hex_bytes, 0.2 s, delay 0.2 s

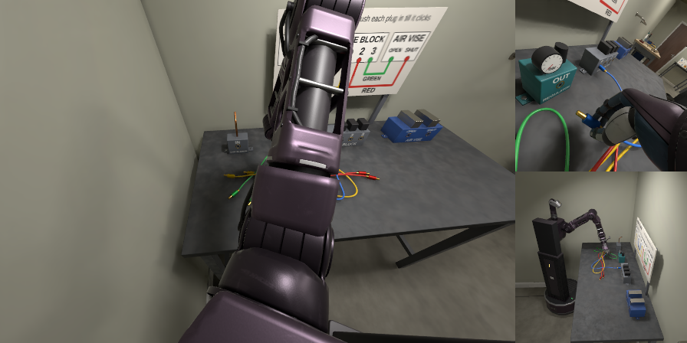R 125 451 491, -7 98 16, 96 3 28, 9, tips 12 28 105, 21 50 106, 5 48 105, -8 35 48, -18 35 43. Base. Head -71 48. Camera 531, 0 74 67, 100 0 0

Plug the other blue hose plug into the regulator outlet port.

7A288E855844770934FFF7F87C58268058218067FF81E811800800800800800800800800800800800
